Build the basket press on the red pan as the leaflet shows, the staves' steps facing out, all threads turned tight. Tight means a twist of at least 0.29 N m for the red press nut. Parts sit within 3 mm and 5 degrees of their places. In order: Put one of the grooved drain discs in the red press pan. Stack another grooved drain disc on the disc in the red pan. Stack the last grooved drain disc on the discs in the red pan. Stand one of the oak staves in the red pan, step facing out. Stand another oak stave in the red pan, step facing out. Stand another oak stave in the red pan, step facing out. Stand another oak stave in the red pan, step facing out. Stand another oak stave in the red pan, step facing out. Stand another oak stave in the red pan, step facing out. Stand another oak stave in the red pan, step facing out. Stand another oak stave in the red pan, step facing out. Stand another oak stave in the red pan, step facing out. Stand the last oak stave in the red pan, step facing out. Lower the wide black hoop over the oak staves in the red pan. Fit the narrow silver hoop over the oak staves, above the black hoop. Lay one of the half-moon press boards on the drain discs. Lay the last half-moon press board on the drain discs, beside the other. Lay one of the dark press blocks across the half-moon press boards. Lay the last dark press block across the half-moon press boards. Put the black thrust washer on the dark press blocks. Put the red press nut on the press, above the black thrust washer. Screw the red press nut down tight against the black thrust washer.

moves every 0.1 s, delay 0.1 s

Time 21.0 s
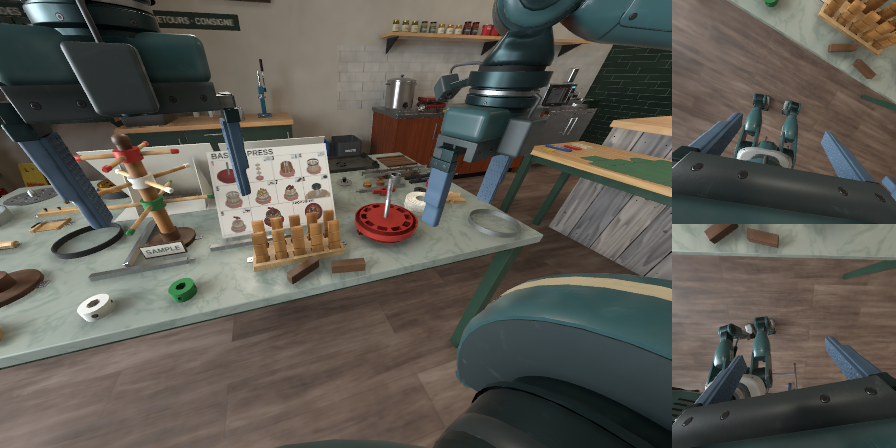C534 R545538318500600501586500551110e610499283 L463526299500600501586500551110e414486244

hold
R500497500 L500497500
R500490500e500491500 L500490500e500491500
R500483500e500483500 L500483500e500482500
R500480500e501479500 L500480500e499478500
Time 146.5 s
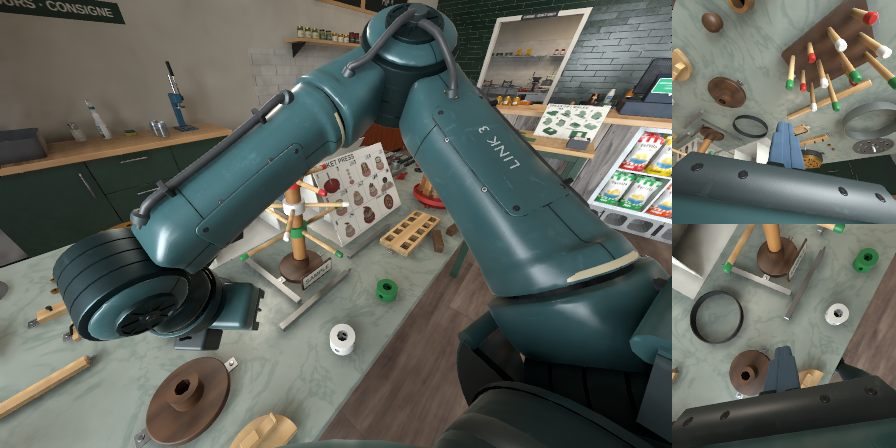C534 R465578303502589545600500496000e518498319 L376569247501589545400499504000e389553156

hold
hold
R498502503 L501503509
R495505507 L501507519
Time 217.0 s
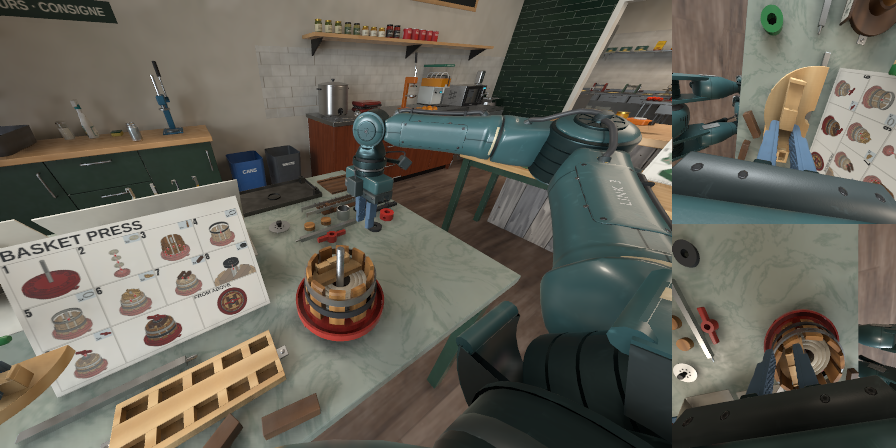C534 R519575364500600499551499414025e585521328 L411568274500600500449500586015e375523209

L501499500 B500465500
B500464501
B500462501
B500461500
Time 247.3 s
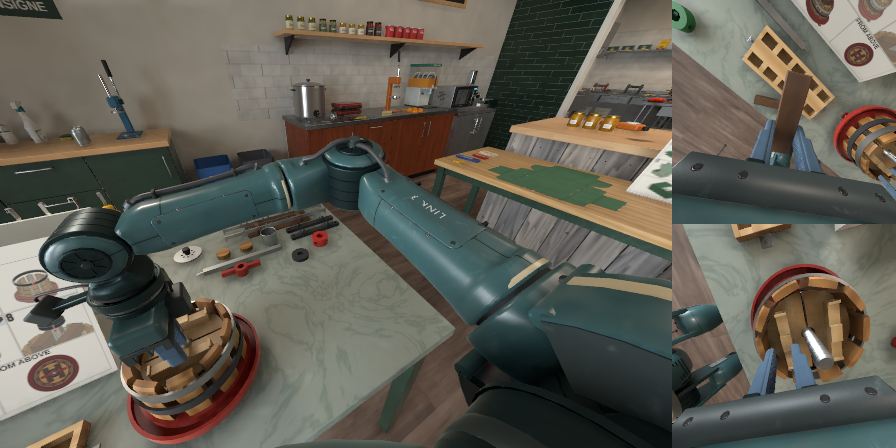C534 R440589295500600499449500586021e508529326 L377570243500600500550500587025e379537172

hold
hold
R501491501500501500500 L502490502
R505481503500502500500 L507481506500502500500
R517471508500504500500 L520477517500505500500
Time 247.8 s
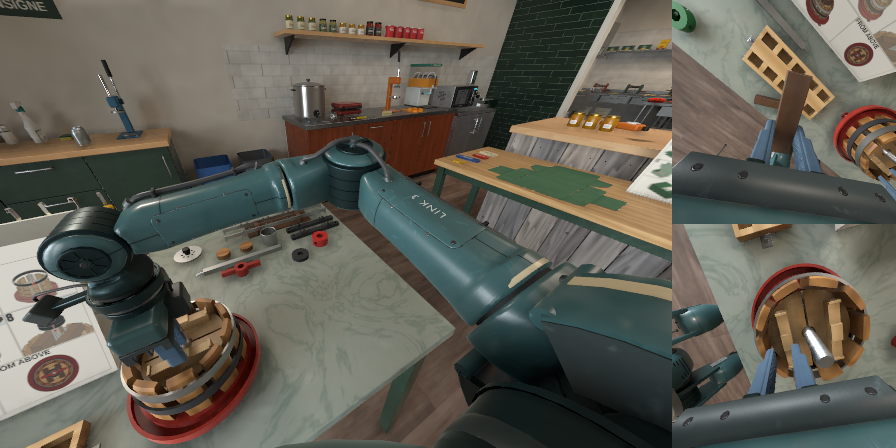C534 R440588295500600499450501587021e508528326 L377568244500600500550500587025e379537173

R531467514500508500500e532479512 L533478528500507500500
R544470521500511500500 L543484537500509500500
R552477525500513500500 L549489542500511500500
R556485526500514499500 L550493543500511500500e496479554
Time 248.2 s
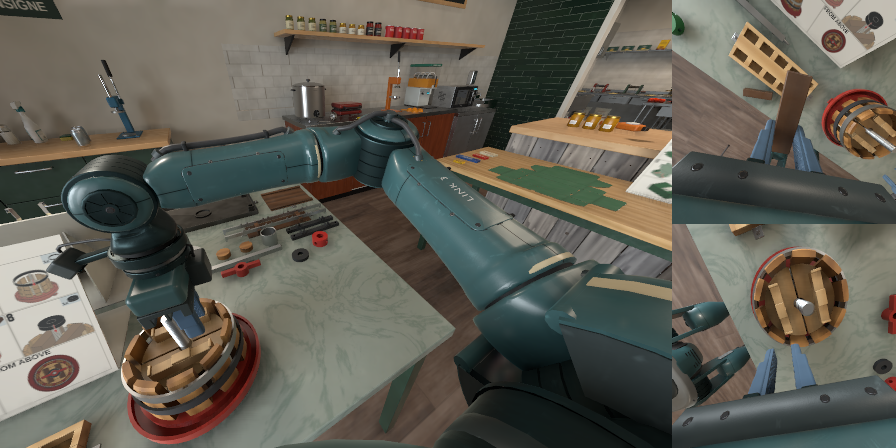C534 R452576300499600500459500591021e521521331 L389560254500600500558500581025e375531186

R558489527500515499500 L550494543500511500500e501477556
R558492526500515499500 L550494542500511499500e506480557
R558495526500515499500 L550494543500511499500e511481558
R558498527499515499500 L549493543501511500500
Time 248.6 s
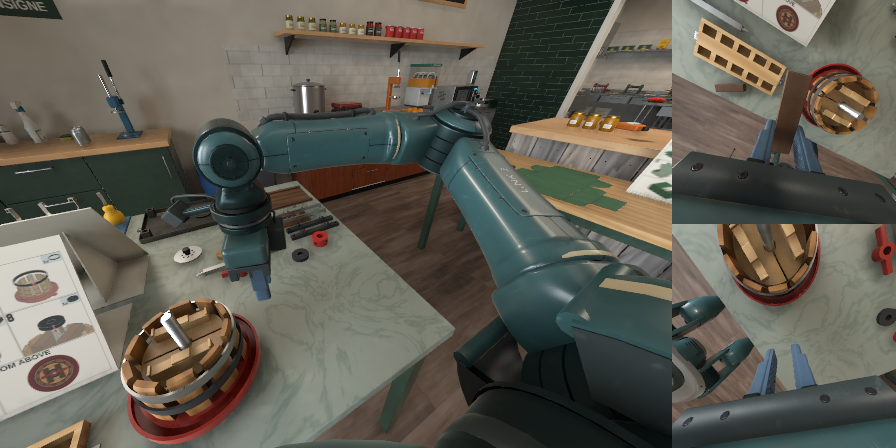C534 R476570312499600500480500598021e547520336 L411557273500600500571500571025e375522210

R558499527499515500500e566509490 L549494543501511500500
R559499527500515499500e565511485 L549501542501511500500
R559500527500515499500e562512479 L546512539501510499500
R559501528500515499500 L536531532501508499500
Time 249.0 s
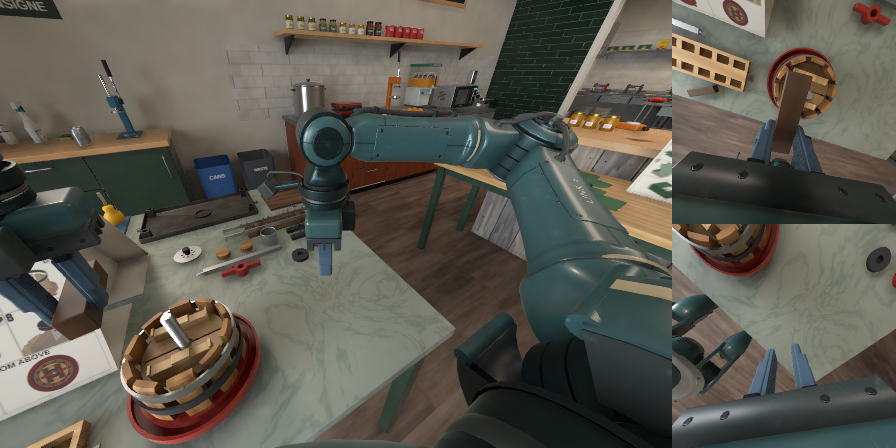C534 R500569323499600500501500600021e575523332 L432555291500600500581500558025e384515235

R558500527500515499500 L525549523500506500500
R557500527501515499500 L514557513
R557500528501515499500 L507556507501501500500e500524510
R554500526500514499500 L502543503e498517504
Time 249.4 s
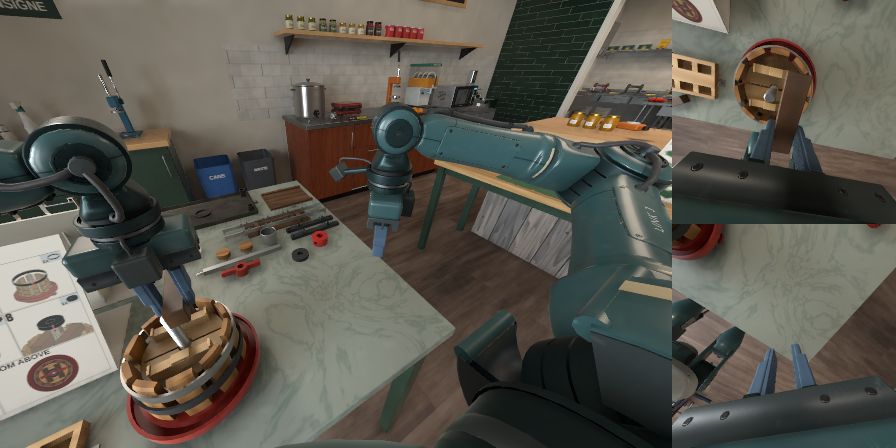C534 R525569334499600500523500597021e598531321 L444572301500600499586501551025e391522249

R548500523500512499500 L500527500
R537500517500509499500 L499513500
R524501511500506499500 L499505500
R511501506
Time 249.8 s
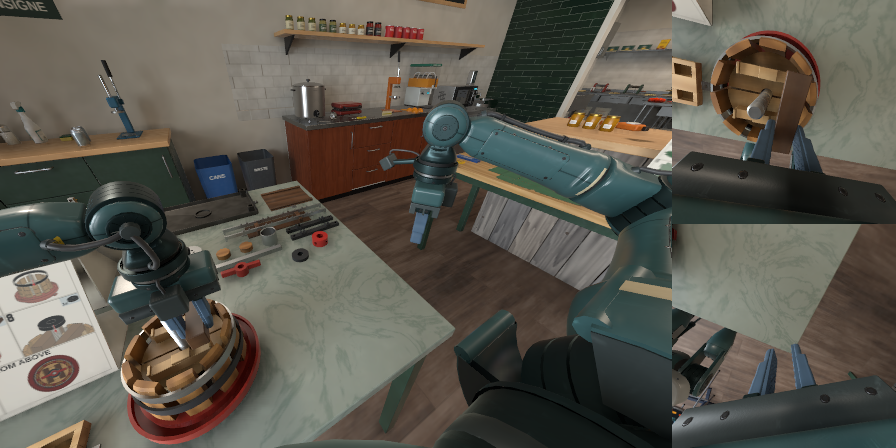C534 R545570344499600500540501592021e609537310 L444586302500600501586500550025e390528250

hold
hold
hold
R500500500 L499501500
L498502499
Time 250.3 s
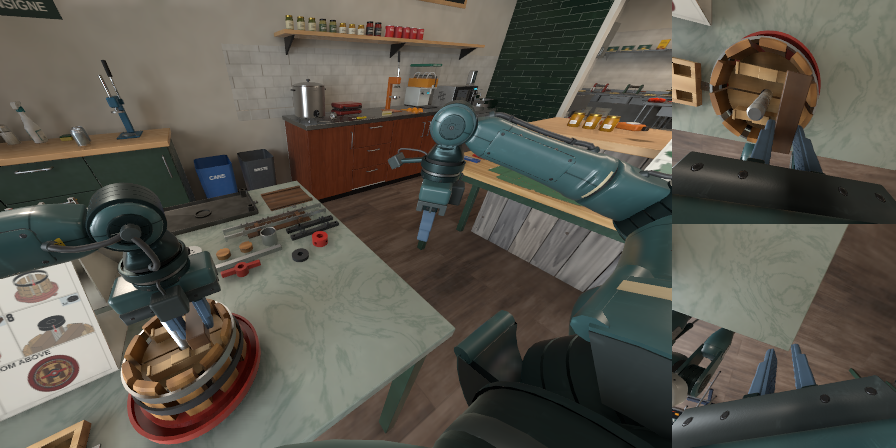C534 R548570345500600500542500591021e610537309 L444586302500600501586500550025e390528250

L497504499
L496504499
L496504498
L496504498500499500500
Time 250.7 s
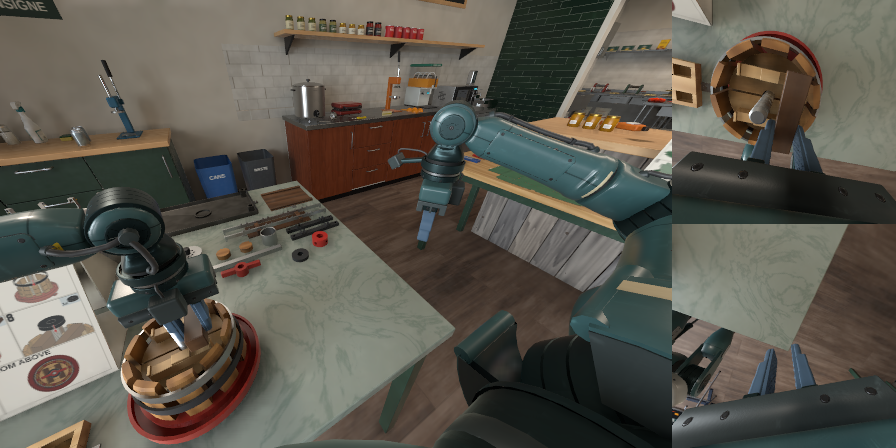C534 R548570345500600500542500591021e610537309 L443588302500600501586500550025e389529250

L497505499
L498506500
L499506500
L500505500
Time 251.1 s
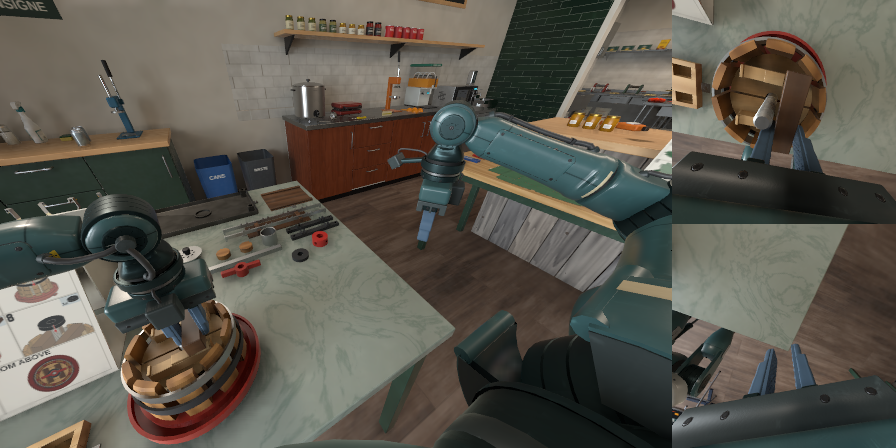C534 R548570345500600500542500591021e610537309 L442590301500600501586500551025e388530249

L500505500
L500506500
L500506500
L500506500
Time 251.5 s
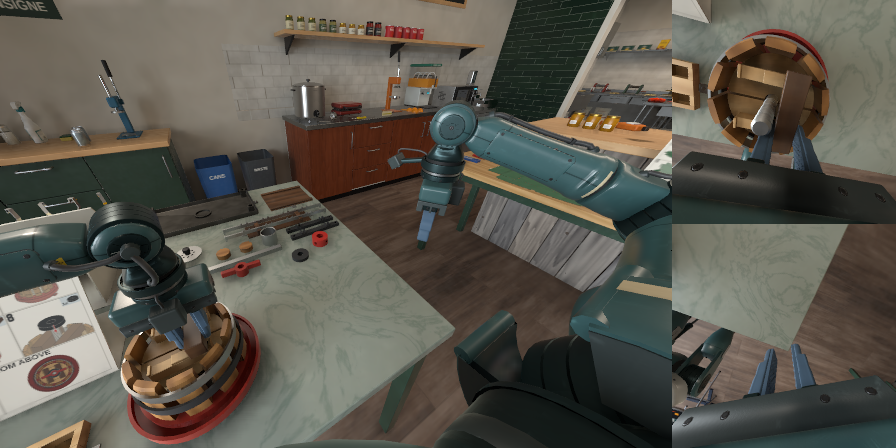C534 R548570345500600500542500591021e610537309 L442592301500600500586500551025e388531249

L500506500
L500500500
hold
hold
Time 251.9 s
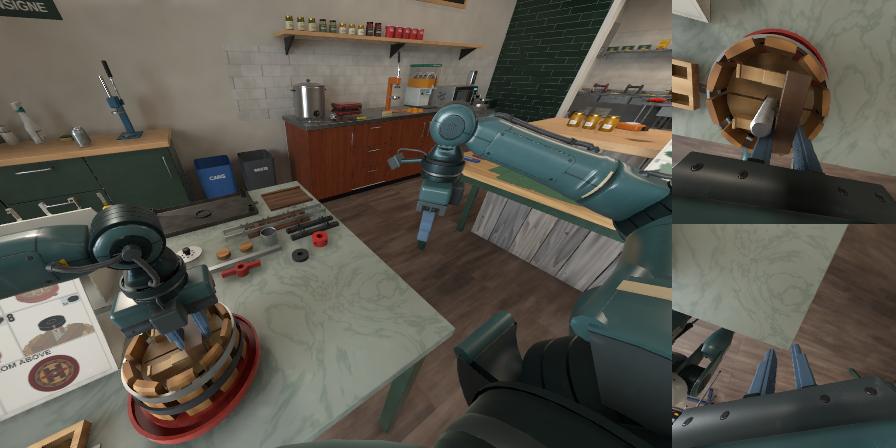C534 R548570345500600500542500591021e610537309 L442592301500600500586500551025e388531249

hold
hold
hold
L500500500500500500510
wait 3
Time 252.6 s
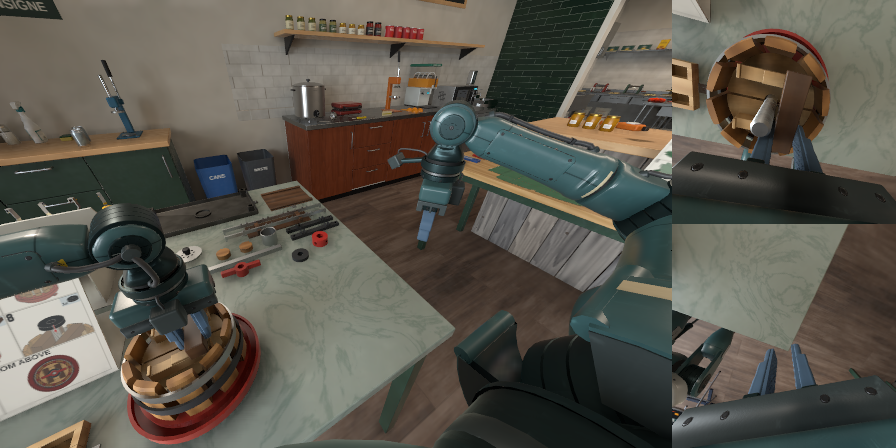C534 R548570345500600500542500591021e610537309 L442592301500600500586500551025e388531249

hold
hold
L500496500
L500486500
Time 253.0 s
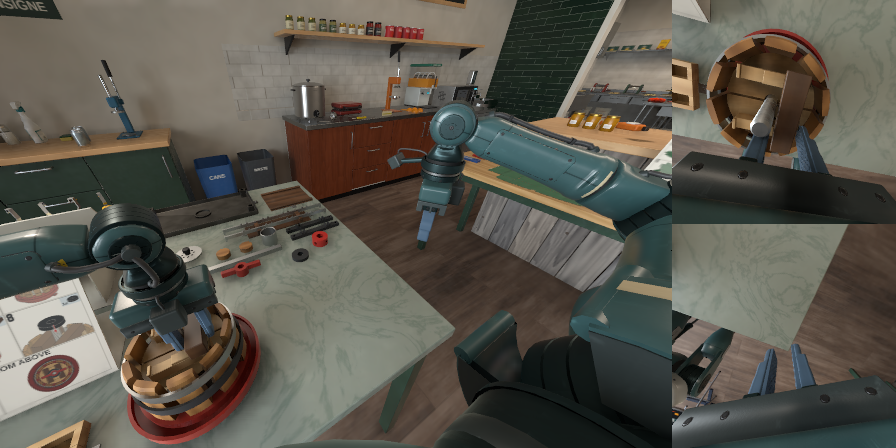C534 R548570345500600500542500591021e610537309 L442592301500600500586500551035e388531249

L499474499500498500500
L498462498500495500500
L494456493500486500500
L487455485499471500500
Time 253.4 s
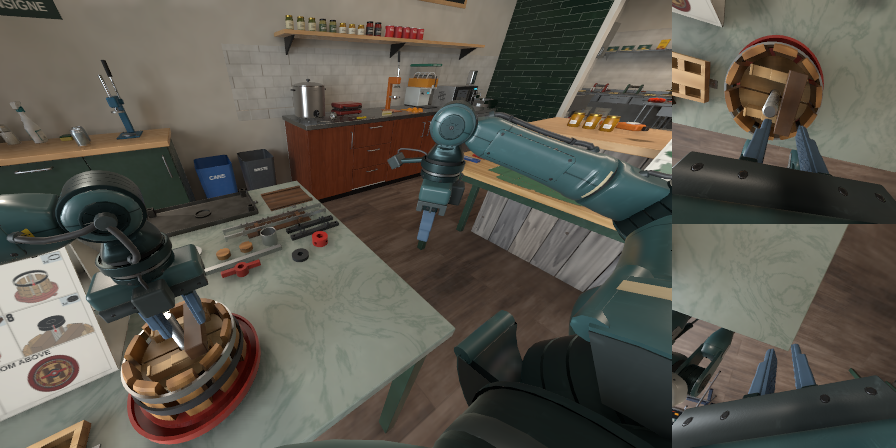C534 R548570345500600500542500591021e610537309 L441582301500600501584500554035e388527248

L481463479499459500500e490477473
L478477476500452500500e488482469
L478490475500450500509
L478498474499450500500
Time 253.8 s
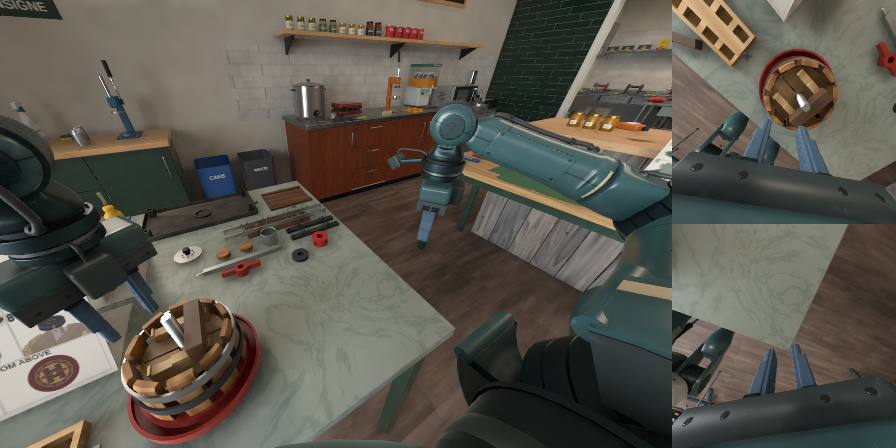C534 R548570345500600500542500591021e610538309 L433567292500600501536499593035e384518237

L478503474499449500500
L478507474499449500500e489500466
L477510474499449501500e490501465
L478512475499449501500e491505466
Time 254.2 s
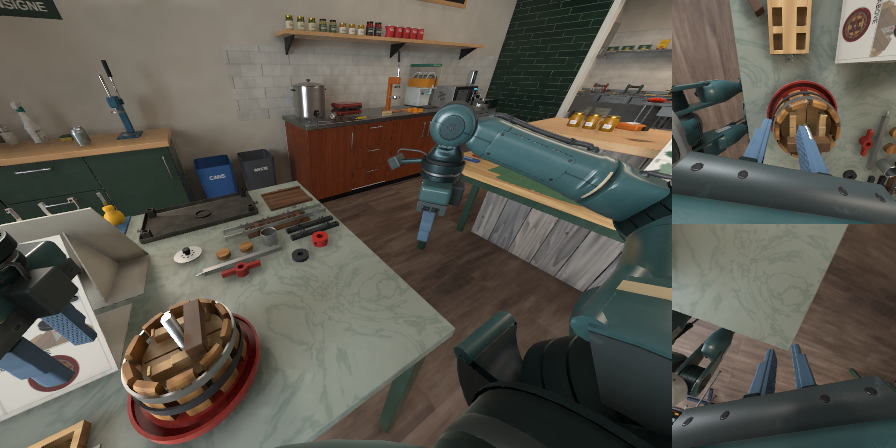C534 R548570345500600500542500591021e610537309 L424568280500600500463500593039e379518223

L478514475499449500500e492509466
L478516475500449500500e494509465
L478517474500449501500
L478518474499449501500
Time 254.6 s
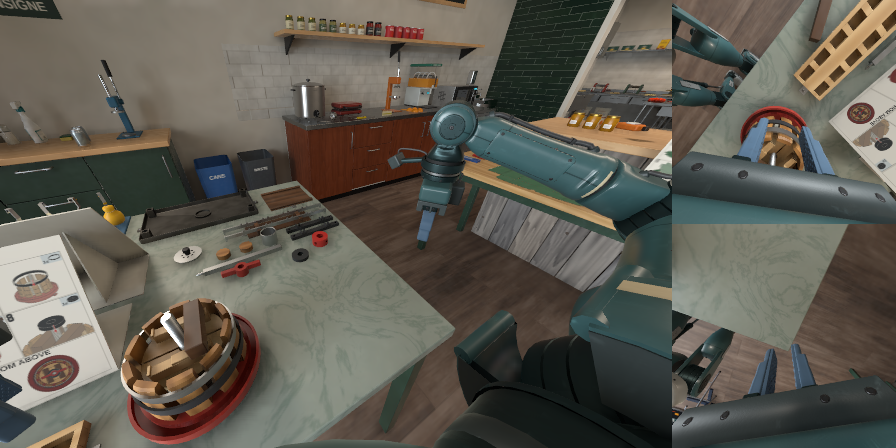C534 R548570345500600500542500591021e610537309 L414575270500600500409500542044e375521207

L478519475499449500500
L478520475499449500500
L478520474499449501500
L478520474500450501500
